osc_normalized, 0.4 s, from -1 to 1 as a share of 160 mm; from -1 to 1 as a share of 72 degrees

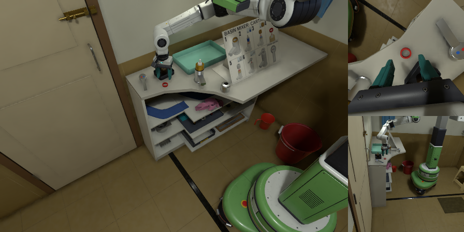R 789 221 870, 0 1 -100, 78 63 1, 58. Base. Camera 6 673 1587, 54 -35 -77, -58 -81 -4

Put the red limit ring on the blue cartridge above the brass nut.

[-0.005, 0.007, -0.259, 0.000, 0.000, 0.000, -0.12, 0.000, 0.000, 0.000]
